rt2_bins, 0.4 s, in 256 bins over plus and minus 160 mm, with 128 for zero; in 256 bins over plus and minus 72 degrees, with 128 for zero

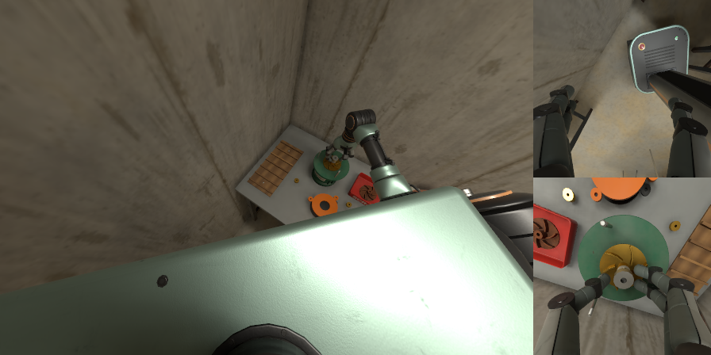R 460 -422 177, 0 -1 -100, 41 91 0, 32, tips 0 -25 145, 12 24 147, -12 24 147. L 70 275 53, 0 0 -100, -27 -96 0, 126, tips 0 75 146, 12 -74 147, -12 -74 147. Base. Camera 111 -15 867, 42 -10 -90, -23 -97 0

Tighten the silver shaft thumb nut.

0 130 128 129 128 128 215 190 128 128 128 128 128 128 128 128 128 128 128 128 128 128 128 0 128 128 128 128 128 128 128 128 128 128 128 128
